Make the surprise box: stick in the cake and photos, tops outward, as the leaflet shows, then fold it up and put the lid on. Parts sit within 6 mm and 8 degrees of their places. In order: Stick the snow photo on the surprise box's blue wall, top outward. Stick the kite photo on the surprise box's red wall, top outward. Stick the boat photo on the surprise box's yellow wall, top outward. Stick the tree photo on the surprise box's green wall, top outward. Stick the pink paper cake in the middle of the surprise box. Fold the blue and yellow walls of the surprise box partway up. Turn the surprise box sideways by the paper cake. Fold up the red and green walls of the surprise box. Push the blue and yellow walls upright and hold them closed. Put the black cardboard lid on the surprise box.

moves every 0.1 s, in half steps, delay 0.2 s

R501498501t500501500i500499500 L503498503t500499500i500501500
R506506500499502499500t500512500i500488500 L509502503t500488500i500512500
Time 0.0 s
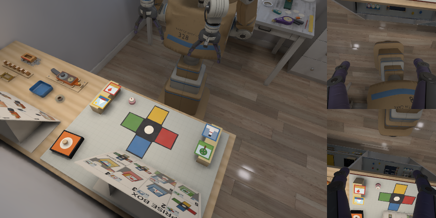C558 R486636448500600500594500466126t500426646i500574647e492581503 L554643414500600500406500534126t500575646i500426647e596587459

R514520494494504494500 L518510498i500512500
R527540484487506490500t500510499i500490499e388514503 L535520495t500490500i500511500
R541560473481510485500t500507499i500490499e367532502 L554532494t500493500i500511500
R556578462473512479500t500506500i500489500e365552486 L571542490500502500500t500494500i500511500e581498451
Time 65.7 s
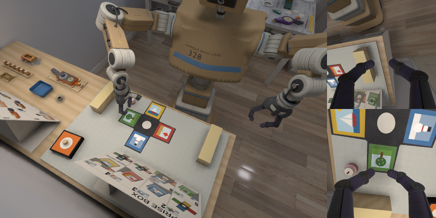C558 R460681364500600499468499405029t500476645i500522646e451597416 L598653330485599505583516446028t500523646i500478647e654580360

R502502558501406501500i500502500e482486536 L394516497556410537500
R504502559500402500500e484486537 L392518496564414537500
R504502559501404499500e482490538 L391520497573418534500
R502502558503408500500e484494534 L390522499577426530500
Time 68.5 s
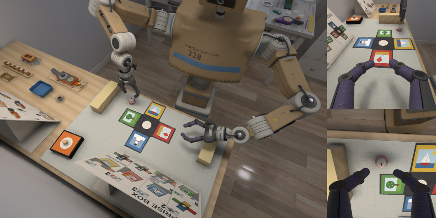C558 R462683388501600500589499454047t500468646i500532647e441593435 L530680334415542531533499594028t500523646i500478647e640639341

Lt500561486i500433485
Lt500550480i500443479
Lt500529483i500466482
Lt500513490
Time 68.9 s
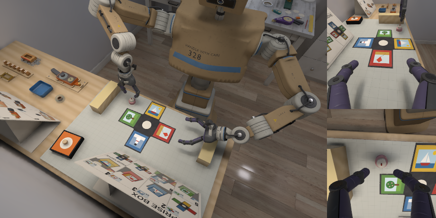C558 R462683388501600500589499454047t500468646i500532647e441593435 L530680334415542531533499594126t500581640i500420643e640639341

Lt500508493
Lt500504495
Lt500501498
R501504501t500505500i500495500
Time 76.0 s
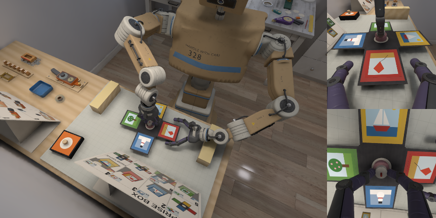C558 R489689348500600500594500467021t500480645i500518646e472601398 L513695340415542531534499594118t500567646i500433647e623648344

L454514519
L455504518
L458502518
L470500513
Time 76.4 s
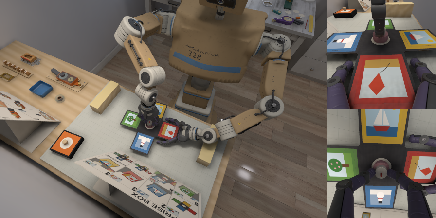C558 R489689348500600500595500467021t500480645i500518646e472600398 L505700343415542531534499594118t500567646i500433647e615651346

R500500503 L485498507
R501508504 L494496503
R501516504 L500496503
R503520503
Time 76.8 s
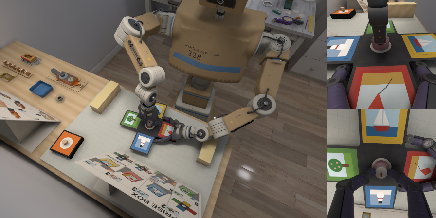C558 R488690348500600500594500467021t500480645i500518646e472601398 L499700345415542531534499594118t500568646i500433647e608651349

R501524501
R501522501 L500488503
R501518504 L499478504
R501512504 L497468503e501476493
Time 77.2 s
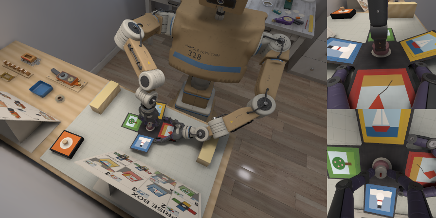C558 R489694348501600500595499467021t500479646i500517645e472604397 L499700345415542531533499594118t500567646i500433647e608651349

Rt500504499i500496499 L499466504e500476492
Rt500501500i500498500 L499466504i500501500
Rt500498500i500500499 L500472503t500499499
Rt500496500i500502499 L500482503
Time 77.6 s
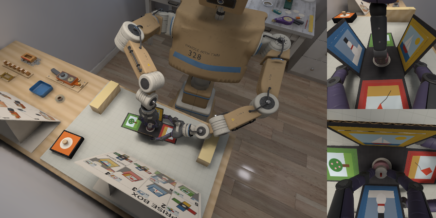C558 R489696348501600500594499467021t500480646i500518646e472605397 L498694346415542530533499594119t500568646i500432647e609647347

Rt500494500i500504500 Lt500498500i500503501
R500496503t500493500i500510501 Lt500495502i500508502
R500494503 Lt500494502i500510502
R501492504t500498500i500506501 Lt500494502
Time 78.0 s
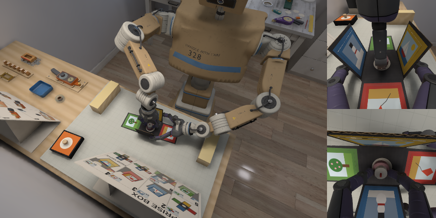C558 R488696348501600500594500467032t500473646i500522646e472605397 L498692346415542530533499594114t500566646i500435647e609646347

R503492503
Lt500496500i500504500
Lt500496500
R500496503 L501500501t500496500i500504500
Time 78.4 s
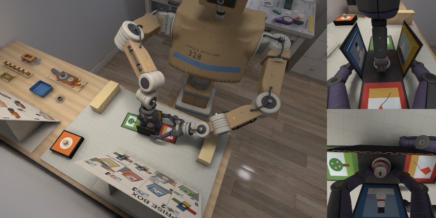C558 R489695348501600500595499467040t500471646i500528646e472604397 L498692346415542531533499594102t500560648i500442648e609646347

hold
Lt500501500i500501500
Lt500503500i500497500
Lt500505500i500495500
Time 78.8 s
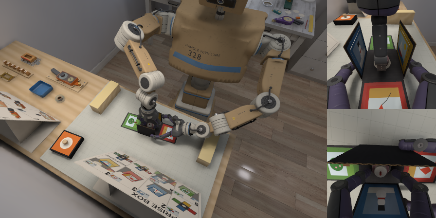C558 R488695348501600500595500467040t500471646i500528646e472604397 L498692345415542531534499594097t500558647i500444648e609647347

Lt500506500i500493500
Lt500517497i500480496
Lt500526489i500471489
Li500477490
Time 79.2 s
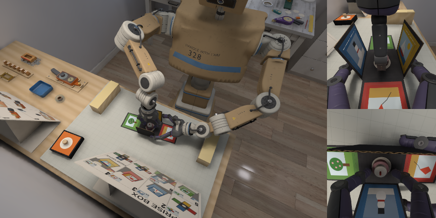C558 R488695348501600500594500467040t500471646i500528646e472604397 L498693345415542531533499594119t500569647i500433647e609647347

Lt500507496i500491495
hold
Lt500498501i500502501
hold
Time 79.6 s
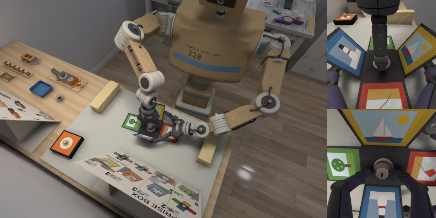C558 R488695348501600500594500467040t500471646i500528646e472604397 L498693345415542531533499594126t500587639i500413639e609647347

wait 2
L503498503
L507498501
L516496498
L525494494
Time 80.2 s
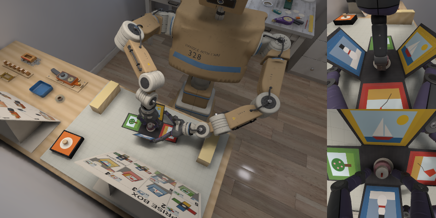C558 R488695348501600500594500467040t500471646i500528646e472604397 L498693345415542531533499594126t500586639i500414639e609647347

L537492491
L548486488
L558482484
R503498503500494500500 L562480482
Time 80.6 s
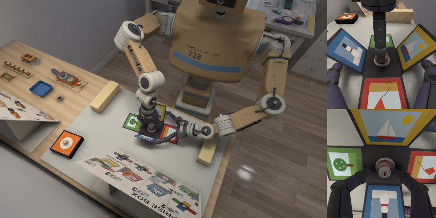C558 R488695348501600500595499467040t500471646i500528646e472604397 L505691343415542530533500594126t500586639i500414640e617646344

R501498504500484500500 L565480482
R500496503500462500500 L558480484
R500496503500438500500 L548482488
R500496503499414501500 L532488492
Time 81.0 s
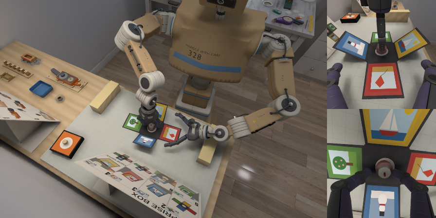C558 R489695348501600500597500475040t500471646i500528646e472604397 L516688339415542530533500594126t500586639i500414640e626645342

R501496504499398501500e508498497 L517492497
R501496504500392500500 L506496500
R500498503501390499500e506504497
R500496503500398500500e504506496 Le496492499
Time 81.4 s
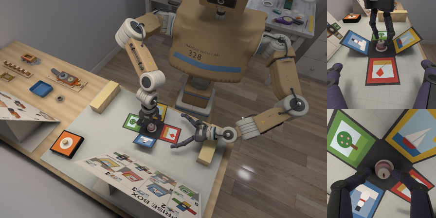C558 R489694348500600500588500547040t500471646i500528646e473602398 L522686337415542531533500594126t500586639i500414640e632644342

R500496503500410500500
R500496503500430500500
R500498503500454500500e503506497
R501498504499478499500
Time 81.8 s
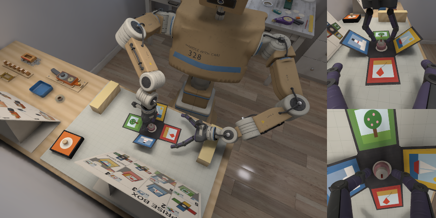C558 R489694348500600501546499589040t500471646i500528646e473602398 L522687337415542531533499594126t500586639i500414640e632642341

R500498503
L500496503
hold
Rt500503500i500497500
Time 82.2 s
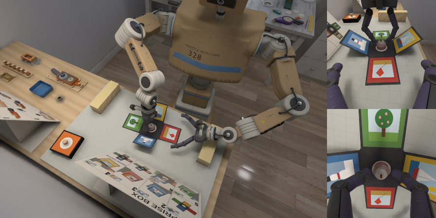C558 R489694348501600500533500594040t500471646i500528646e473602398 L522687337415542531533499594126t500586639i500414640e632643341

R503500503i500495499
R506502500i500498500
R507504498t500503499i500496499
R506502500t500504500i500497500
R504500501t500511501i500489501
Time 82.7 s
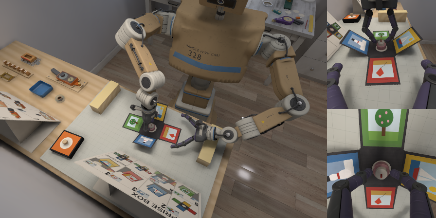C558 R489695348501600500533500594034t500474646i500525646e474603397 L522687337415542531533499594126t500586639i500414640e632643341

Rt500510501i500490501
Rt500502499i500496499
R500498503500498500500t500503497i500492496
hold
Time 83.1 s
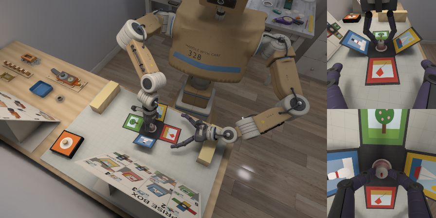C558 R490695347501600500533500594022t500481647i500520648e474603397 L522687337415542531533499594126t500586639i500414640e632643341

Rt500507498i500491497
hold
hold
R500490506
R501484504
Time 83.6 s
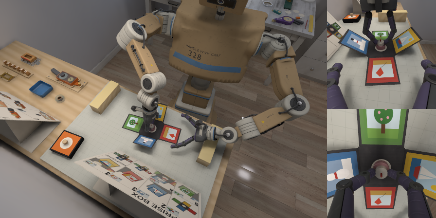C558 R490695347501600500532500595021t500481646i500519647e474603397 L522687337415542531533499594126t500586639i500414640e632643341

R500478503
R500478503500502500500
R500482503500514500500
R500486503500528500500
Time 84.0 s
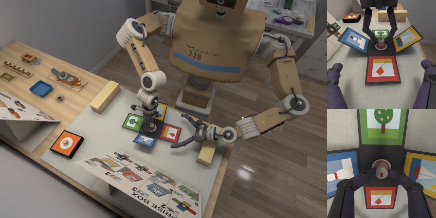C558 R490693348500600500532500595021t500481646i500519647e474601397 L522687337415542531533499594126t500586639i500414640e632643341

R499490504500550500500
R497492506500570500500 Lt500496503i500508505
R497492506501588501500 Lt500490507i500514507
R497492506501600501500 Lt500490506i500514506
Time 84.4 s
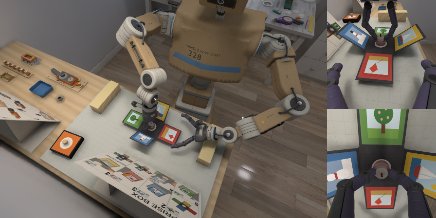C558 R490690348501600500556500583021t500481646i500519647e473602398 L522687337415542531533499594126t500586639i500414640e632643341

R499494507500604500500e497510497 Lt500490504i500512503
R499494507500602500500 Lt500492501i500508501
R497492506500594500500e503498500 Lt500494500
R497494506500584500500e503496500 Lt500497500i500501500
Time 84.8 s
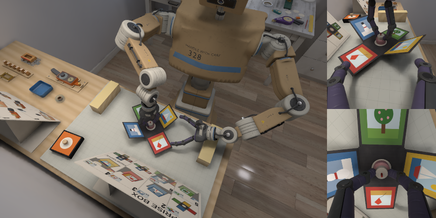C558 R489689348500600500597500526021t500481646i500519647e471604398 L522687337415542531533499594126t500573646i500431646e632642341

R499496504500562500500 Lt500501502i500506502
R499498504500540500500 Lt500501500i500499500
R499498504500520500500t500505499i500489497e506500497 Lt500498501i500503501
R500496503500508500500 Lt500493501i500507501
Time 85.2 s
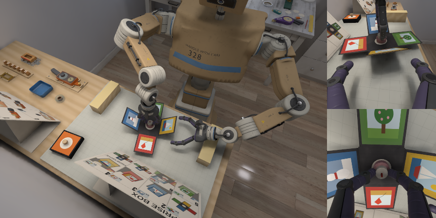C558 R489689349500600500596500473021t500481646i500519647e471603398 L522686337415542531533499594118t500570647i500435647e632642341

hold
Lt500501499i500496499
hold
L500498503
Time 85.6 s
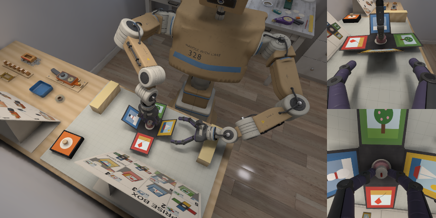C558 R489688349500600500594500467021t500481646i500519647e471603398 L522687337415542531533499594106t500564648i500441648e632642341

L492506506
L483518509
L470532513500498500500
L458540518
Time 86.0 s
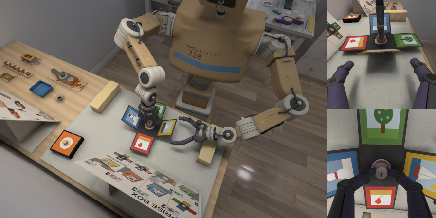C558 R489689349500600500594500467021t500481646i500519647e471603398 L521687337415542531534499594117t500568646i500434647e632643342

L451542519
L449538521497498500500
L452526521
L455512518500498500500
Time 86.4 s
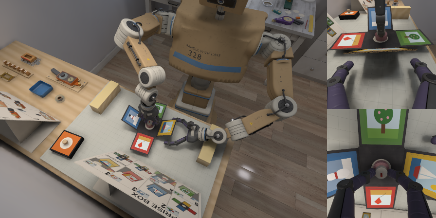C558 R489689349500600500594500467021t500481646i500519647e471603398 L512697340414542530533499594118t500568646i500434647e620649345

L456506516
L456502516
L468500513
R501500504 L483498509
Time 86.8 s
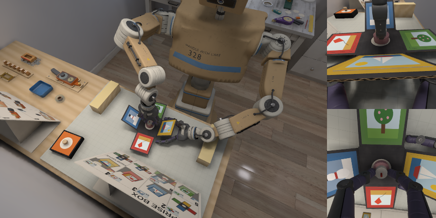C558 R489689349500600500594500467021t500481646i500519647e471603398 L502700344414542530532499595118t500568646i500434647e611651348

R501508504
R503516503 L501496501
R501520501 L501496501
R500524503 Lt500499500
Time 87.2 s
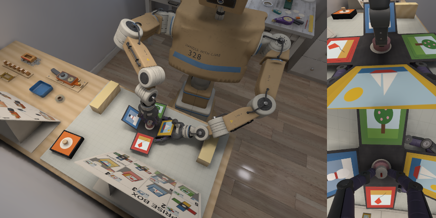C558 R488690349501600500594500467021t500480646i500519647e471604398 L498700345414542529532499595118t500568646i500434647e608652349

R501522504 L500488503
R501518504 L500478503
R503510503 L500470503
Rt500506498i500494498 L499466504
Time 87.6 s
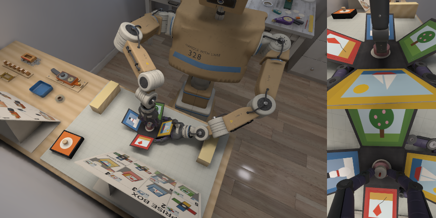C558 R488694349501600500594499467022t500479647i500518647e470606397 L498700345414542529532500595117t500567646i500433647e609651348

Rt500501500i500497499 L499468504
Rt500498501i500501500 L499472504
Rt500495501i500503500 L500482503
Rt500494500i500505500 L501490501t500499500i500502500
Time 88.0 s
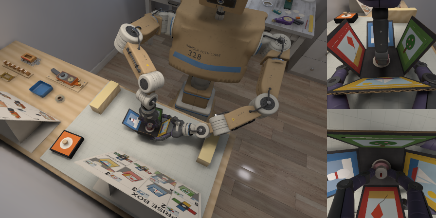C558 R488696349500600500594500467022t500480647i500519647e470607397 L497694345414542529532500595118t500567646i500433647e609648347

Rt500490499i500511500 Lt500495501i500508502
R501494504t500494499i500511499 Lt500494501i500510502
R501492504t500498499i500506499 Lt500494501
R501490501i500501500 L501498504t500495501
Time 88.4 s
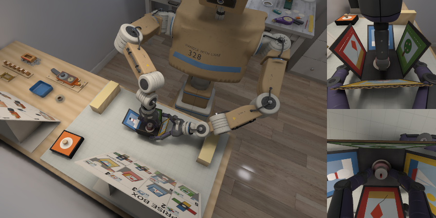C558 R489696349500600500594500467038t500471647i500526647e470607397 L497692345414542529532500595112t500565647i500436647e609648347

Rt500501500 Li500503500
R501492501 L503500503t500497500i500503500
R501482504i500499500 Lt500497500i500504500
R501466504 Lt500496500i500504500
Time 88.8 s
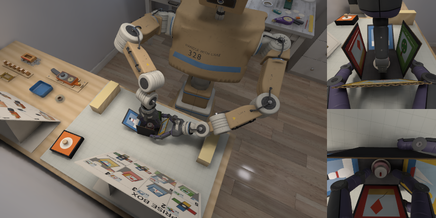C558 R489695349500600500594500467042t500471646i500529647e470606397 L497692346414542529532500595101t500560648i500442648e609648347

R500448503 Lt500496500i500505500
R500438503e517460508 Lt500496500i500505500
R503432503e523452511 Lt500496500i500505500
R503430503e524456510 Lt500496499i500505499
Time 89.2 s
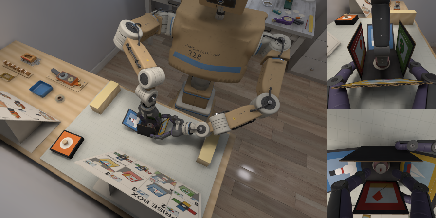C558 R488687349501600500594499467041t500471646i500529647e471600399 L497692345414542529532500595093t500556647i500446648e609648347

R503438503 Lt500496499i500505499
R500452503t500494500i500506500 L500498503i500503499
R500470503500494500500t500482500i500518500 Lt500497500
R501484504500482500500t500471500i500529500
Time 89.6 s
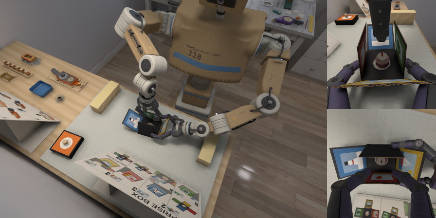C558 R489674349500600500594500467041t500471646i500529647e474592401 L497692345414542529532500595083t500551646i500451647e609648347

R501492504500460500500t500473500i500529500 Li500501500
R500494503500436500500i500520499 L503496503
R500494503500414500500t500490499
R501496501500400500500
